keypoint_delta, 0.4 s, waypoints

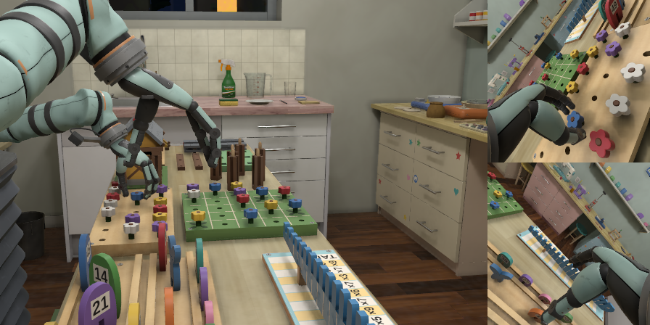R -89 136 624, 0 100 0, 99 0 15, 81, tips 13 -10 103, 18 89 104, 3 90 105. L -229 307 1065, 0 100 0, -98 0 22, 35, tips 13 -15 105, 20 -63 105, 5 -63 105. Base. Camera 334, 0 22 98, 100 0 0

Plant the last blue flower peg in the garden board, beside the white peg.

R500500500 L499502501512500497488501502t500491500i500509500m500508500 B500500500
